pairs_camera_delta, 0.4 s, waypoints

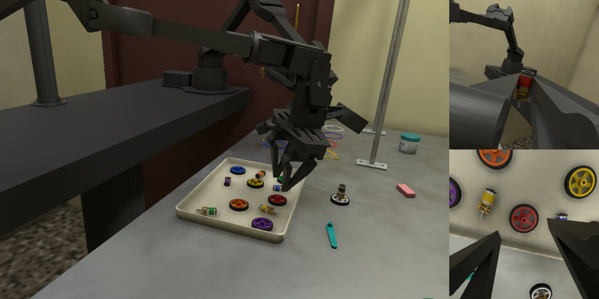R 103 51 571, -14 89 43, -17 -45 88, 44. L 90 -175 706, -82 -1 -58, -54 -34 77, 11. Camera 296, 4 -94 -35

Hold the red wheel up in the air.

R: position x=-1 y=+6 z=+1 rotation rx=+8.6 ry=-33.7 rz=-16.6 grip=-1 | L: position x=+0 y=+0 z=+0 rotation rx=+0.1 ry=+0.1 rz=+0.0 grip=-10
